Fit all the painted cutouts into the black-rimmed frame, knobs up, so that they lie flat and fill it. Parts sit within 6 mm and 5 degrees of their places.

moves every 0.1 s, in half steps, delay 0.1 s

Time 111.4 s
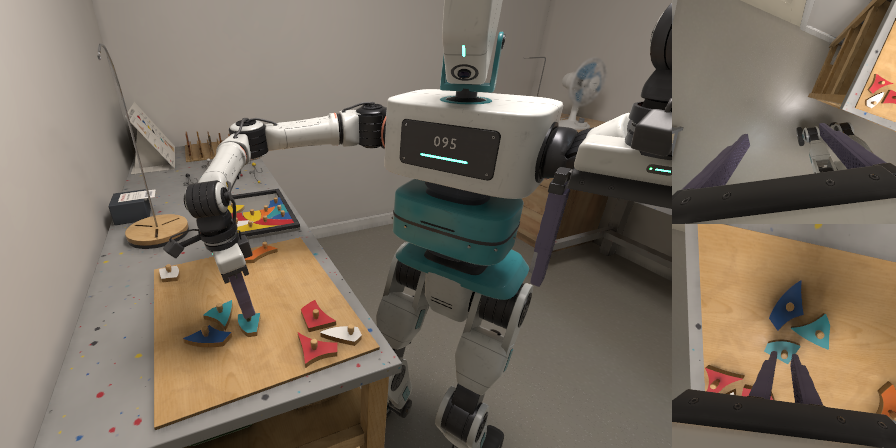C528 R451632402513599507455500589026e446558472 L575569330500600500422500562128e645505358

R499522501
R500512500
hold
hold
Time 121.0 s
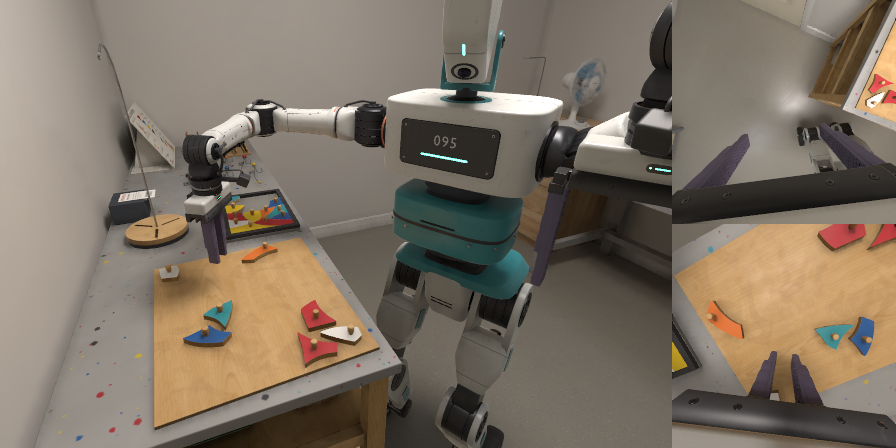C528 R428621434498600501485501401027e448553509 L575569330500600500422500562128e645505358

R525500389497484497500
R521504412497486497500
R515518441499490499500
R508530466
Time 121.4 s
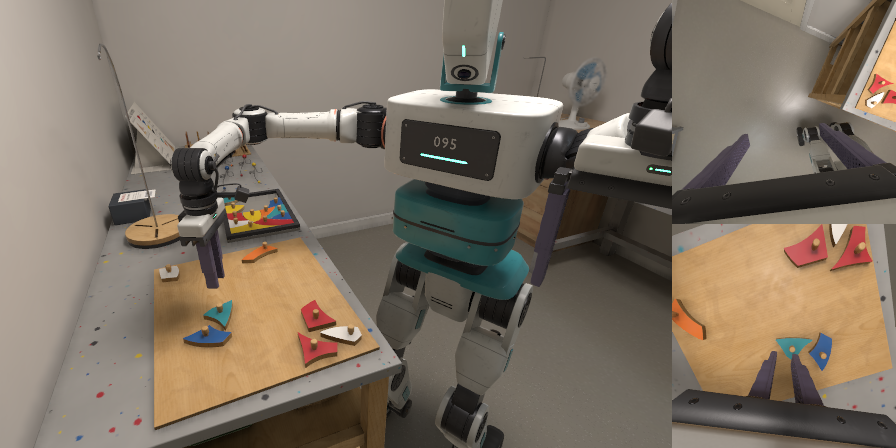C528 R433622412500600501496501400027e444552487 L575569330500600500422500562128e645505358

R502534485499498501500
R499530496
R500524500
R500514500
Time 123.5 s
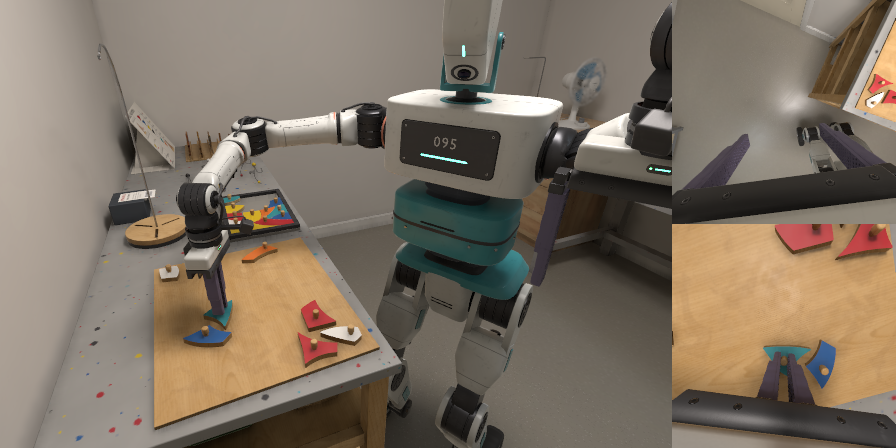C528 R434637409500600500498500400013e445558483 L575569330500600500422500562128e645505358

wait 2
R500486500
R500470500
R500448503500502500500
R499434511500504500500
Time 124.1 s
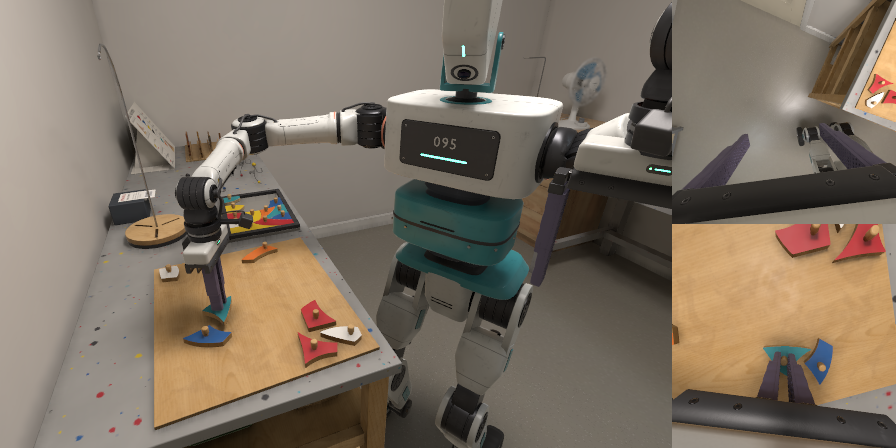C528 R434633409500600500497500400013e445557483 L575569330500600500422500562128e645505358

R497438535500510500500
R492452563501518499500
R490472594501526499500
R488488618501534499500
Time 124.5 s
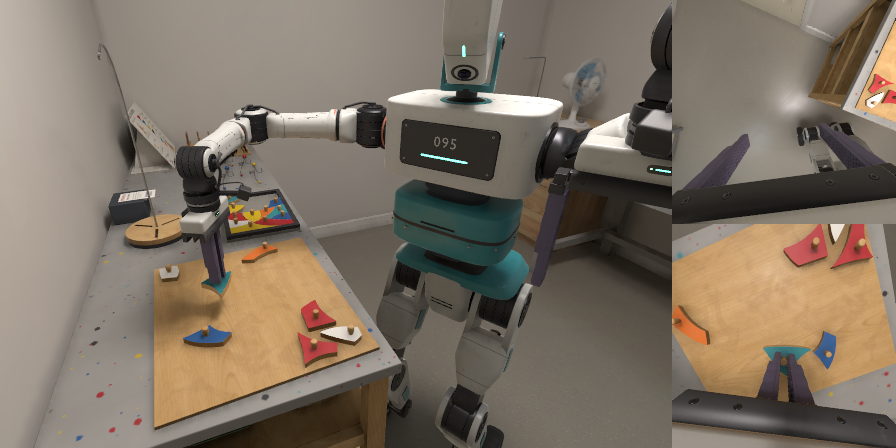C528 R433621419500600500487500401013e445553491 L575569330500600500422500562128e645505358

R487496632501538499500
R485500637501540499500
R485502639501540499500
R485500639501540499500
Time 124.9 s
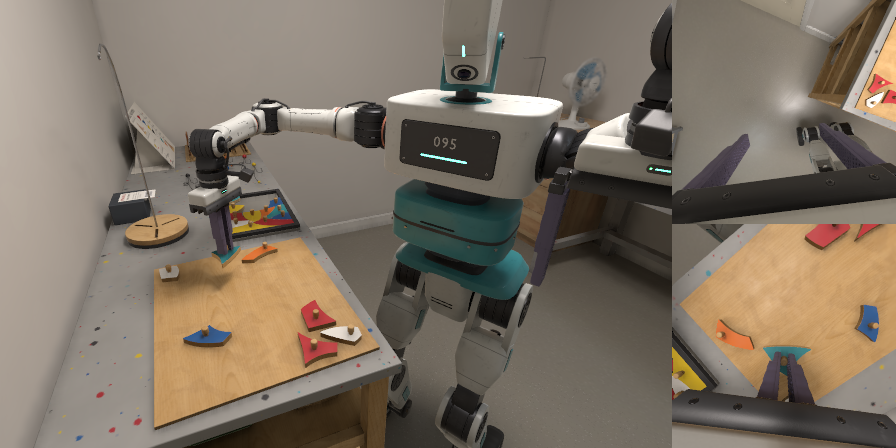C528 R429620448500600500460500409013e450553516 L575569330500600500422500562128e645505358

R487500638500540500500
R487500638500540500500
R485500639501540499500e573510579 Le500500500
R485500639501540499500e573512566
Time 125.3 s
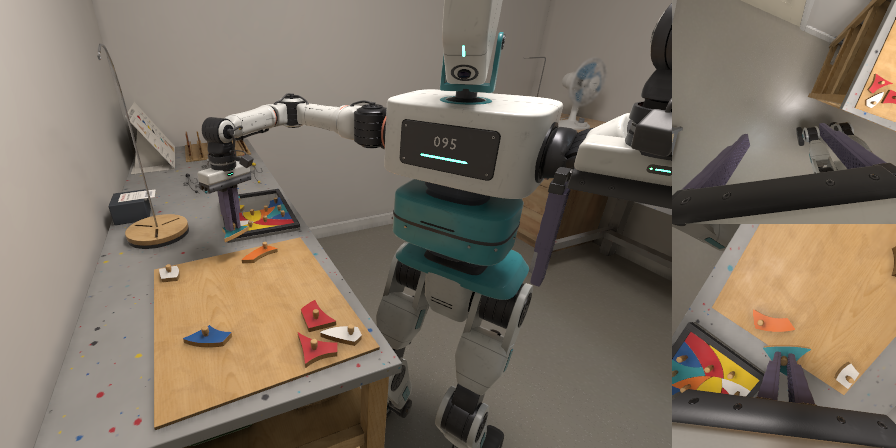C528 R426620478500600499434499425013e465553540 L575569330500600500422500562128e645505358

R485502637503540500500e572510556
R487502638503538500500e570508548
R485500639503538500500
R485500639501540499500
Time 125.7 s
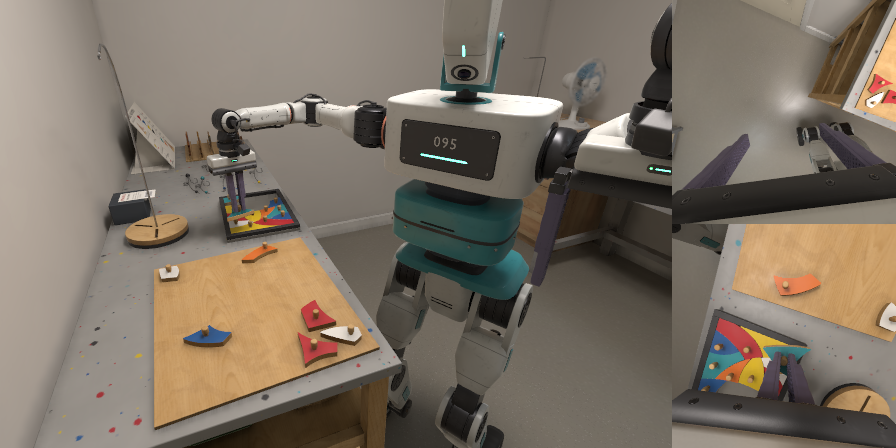C528 R423620508500600499415500448013e481556553 L575569330500600500422500562128e645505358

R486500631500538500500
R486502620501534501500e532504515
R490512597504528502500e525508510
R493522573503522500500
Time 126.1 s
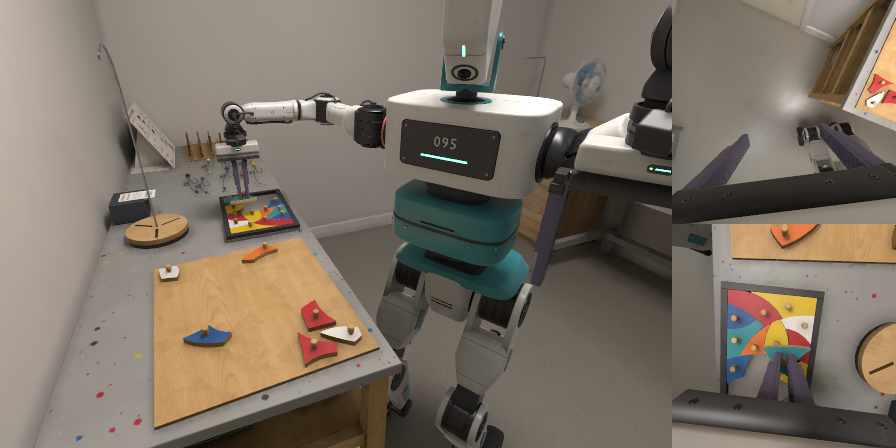C528 R420620535500600499404500473013e491556558 L575569330500600500422500562128e645505358

R493526544501514501500
R496528522
R498520510501502501500
R500512503
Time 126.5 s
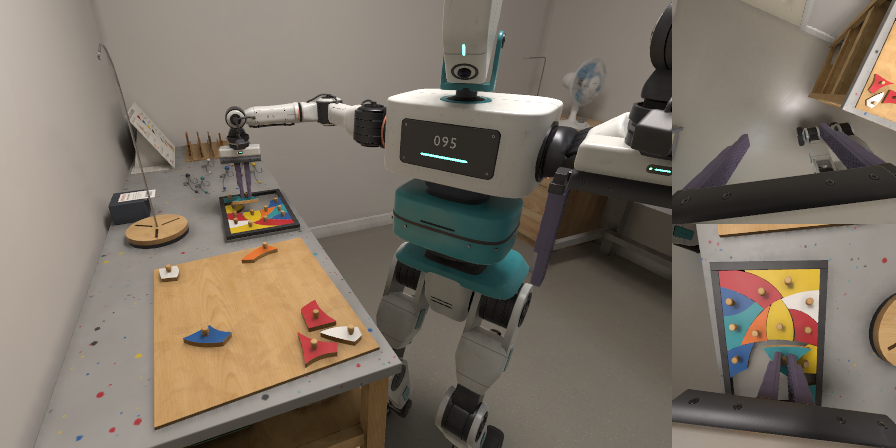C528 R419626544500600500402500481013e493557559 L575569330500600500422500562128e645505358

hold
hold
hold
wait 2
R501508499
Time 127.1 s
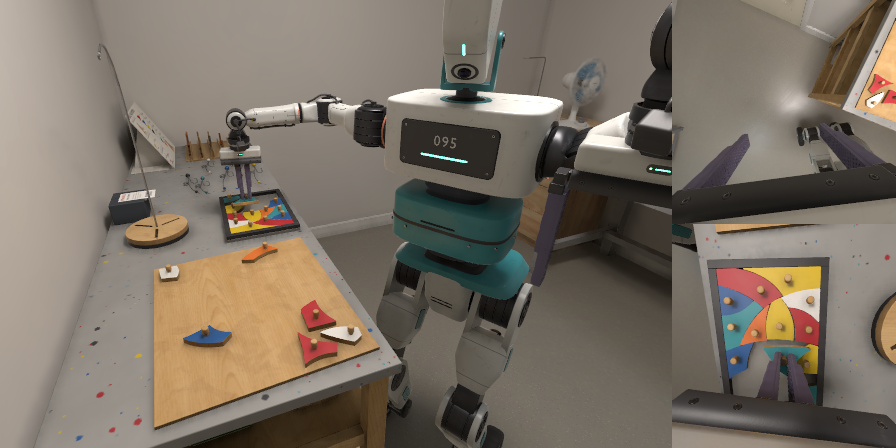C528 R419627544500600500402500482013e493557559 L575569330500600500422500562128e645505358

R503516497
R503520500
R500522500
R500522500
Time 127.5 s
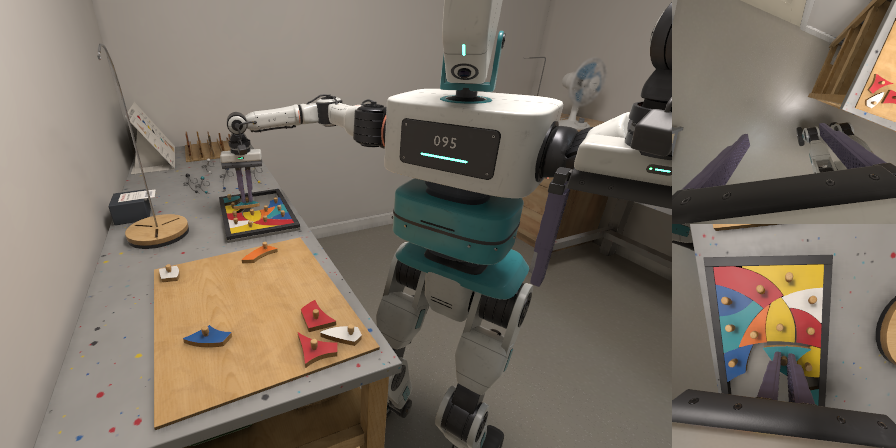C528 R420631544500600500402500482013e493557559 L575569330500600500422500562128e645505358

R500520500
R500518500500502500500e496510498
R499516499
R497510497500504500500
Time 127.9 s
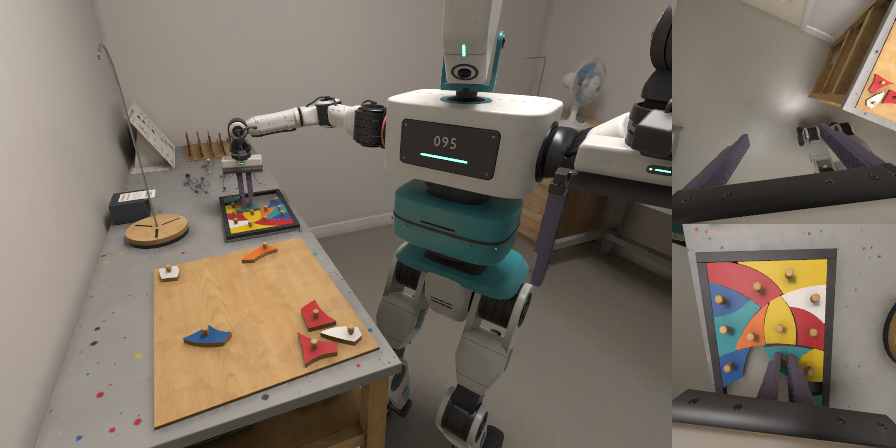C528 R420635544500600500402500482013e493558558 L575569330500600500422500562128e645505358

R495506497500504500500
R495502497500504500500
hold
hold
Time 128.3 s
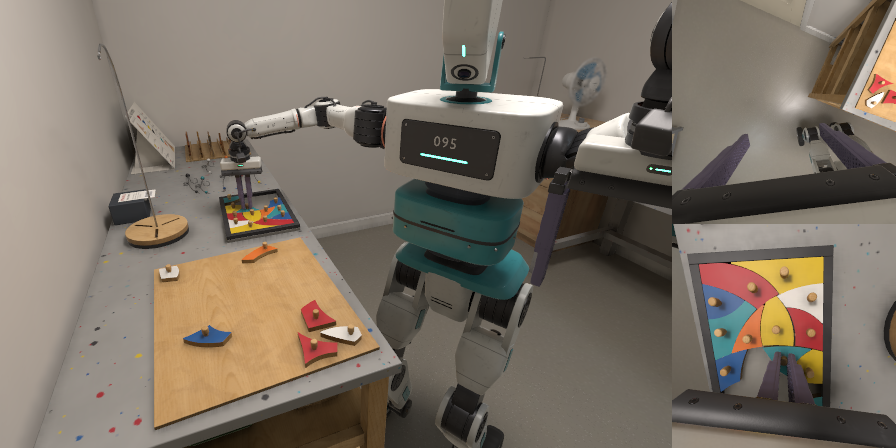C528 R419636543500600500401500485013e492559558 L575569330500600500422500562128e645505358

R500500500
hold
hold
R500500500500500500513
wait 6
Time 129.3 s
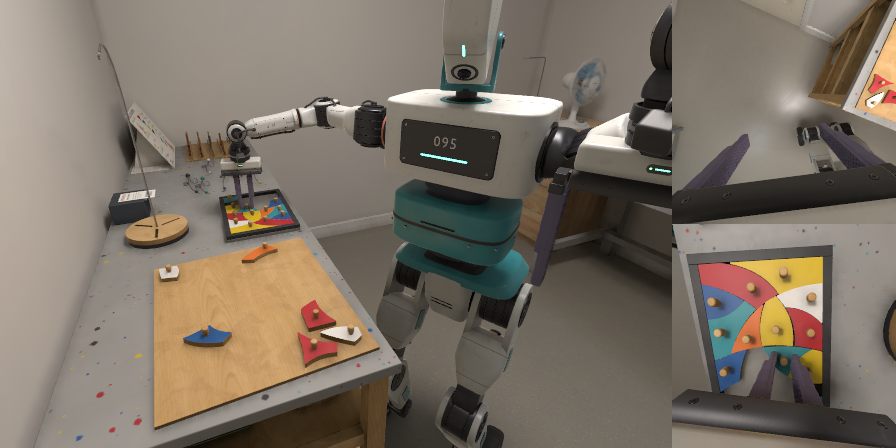C528 R419636543500600500401500485026e492559558 L575569330500600500422500562128e645505358

hold
R500486500
R500470500
R502450493
R504438480e497494500
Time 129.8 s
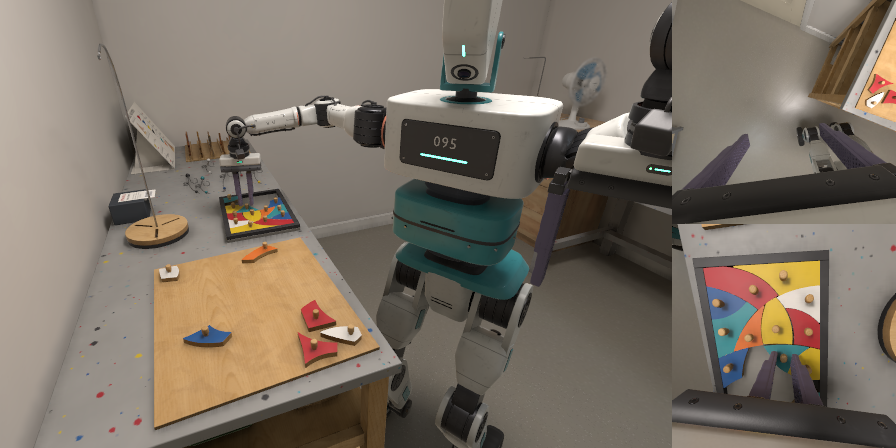C528 R419632543500600500401500485026e492558558 L575569330500600500422500562128e645505358

R510446454500498500500
R514466426500494500500
R522484395499492499500
R528494373499492499500e472504487
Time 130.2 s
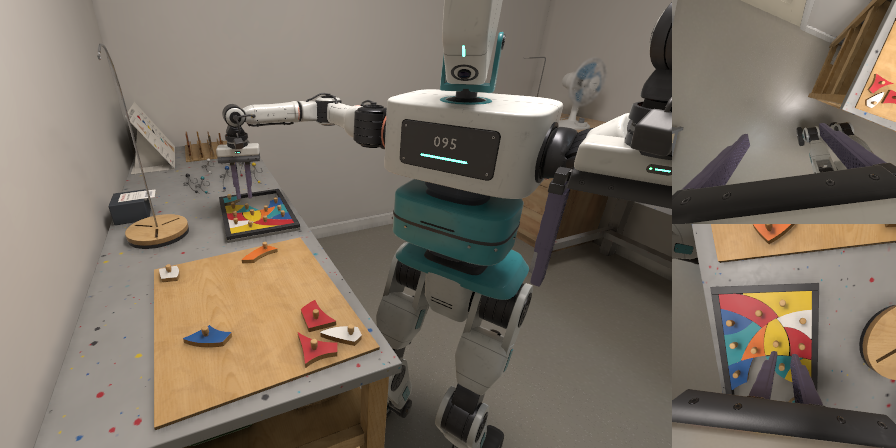C528 R421622531499600500402499482026e492556558 L575569330500600500422500562128e645505358

R535500365500492497500e464502484
R538500362499490499500e450496475
R540500362499490499500e444496467
R542500364499490499500e437498460
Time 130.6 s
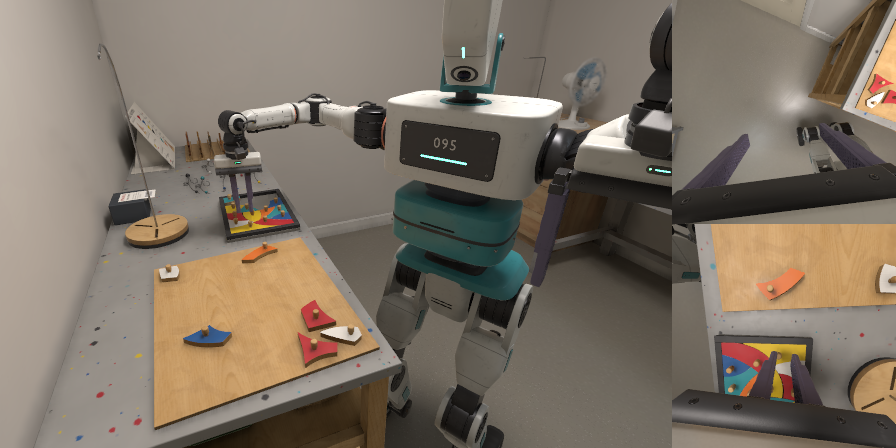C528 R429621502500600501403500476026e484556554 L575569330500600500422500562128e645506358

R545500364497492500500e432494451
R547502364497492500500e427494439
R550500367499490499500
R550500367499490499500
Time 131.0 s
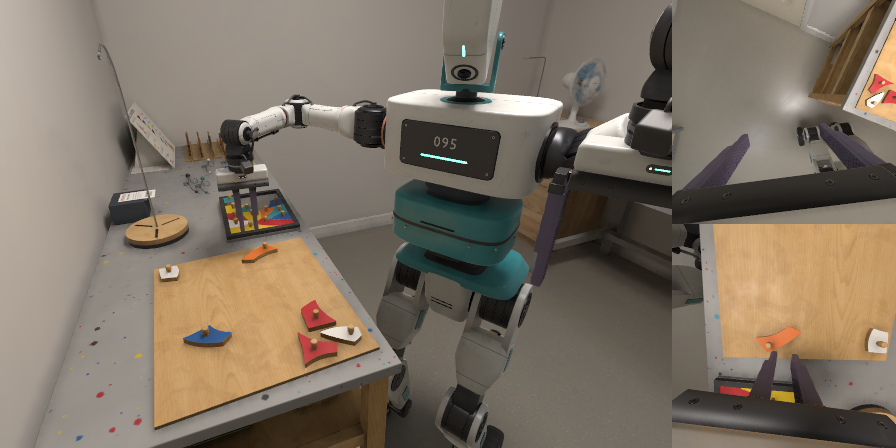C528 R439622472500600501405500469026e469555544 L575569330500600500422500562128e645505358

R554500369497490500500
R560500369497490500500
R561500370499492499500
R563500372499492499500e452488368
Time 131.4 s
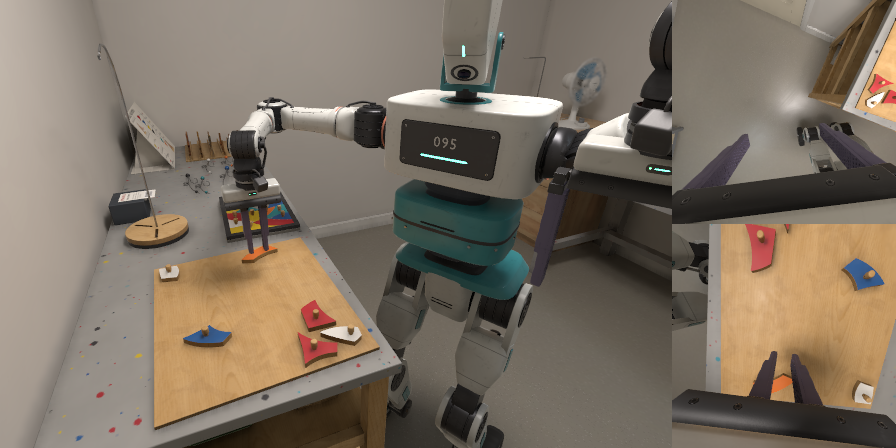C528 R451621444500600500407500462026e453553522 L575569330500600500422500562128e645505358

R564500373499490501500e464488366
R565498375499490501500e478488361
R569500376497490500500
R571498375497492500500
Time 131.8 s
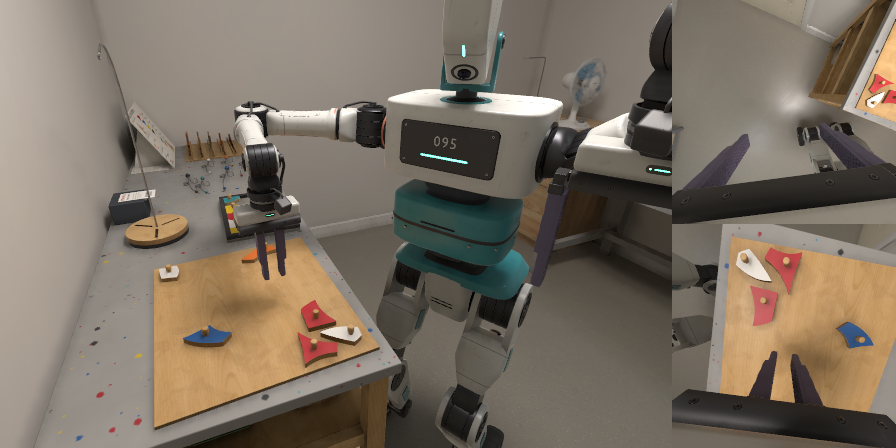C528 R465621416500600501410500456026e445551492 L575569330500600500422500562128e645505358

R573500381499492499500
R572500388499490499500
R562502404497492500500
R550504423497494500500
